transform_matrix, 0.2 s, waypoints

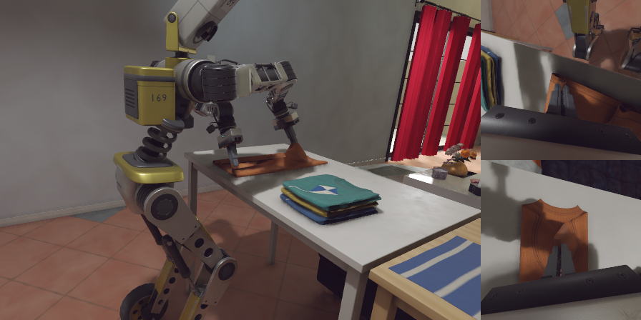R 587 7 853, 39 -29 -88, 19 -90 38, 4. L 233 -51 803, -2 -47 -88, 3 88 -47, 3. Base. Camera -388 -944 1130, 56 78 -28, 82 -57 6
right matrix: 0.904 0.185 0.385 0.587 0.310 -0.904 -0.293 0.007 0.294 0.384 -0.875 0.853; gripper: 0.004
left matrix: -0.999 0.031 -0.019 0.233 0.036 0.880 -0.474 -0.051 0.002 -0.474 -0.880 0.803; gripper: 0.003
base: 0.000 0.000 0.000

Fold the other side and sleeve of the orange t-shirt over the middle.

right matrix: 0.879 0.234 0.415 0.587 0.374 -0.879 -0.296 0.019 0.295 0.416 -0.860 0.838; gripper: 0.006
left matrix: -0.999 0.034 -0.014 0.234 0.036 0.863 -0.505 -0.046 -0.005 -0.505 -0.863 0.799; gripper: 0.000
